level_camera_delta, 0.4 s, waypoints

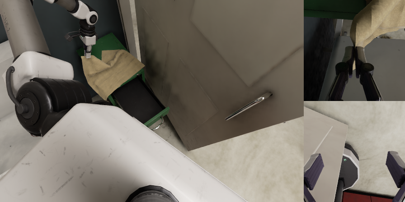R 503 658 202, 0 100 0, 80 0 -60, 96. L -353 664 547, -32 91 -25, 62 0 -78, 3. Camera 1421, 0 93 38, 100 0 0

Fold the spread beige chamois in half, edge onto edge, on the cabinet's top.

R500500500500500500500 L460530580508505497504
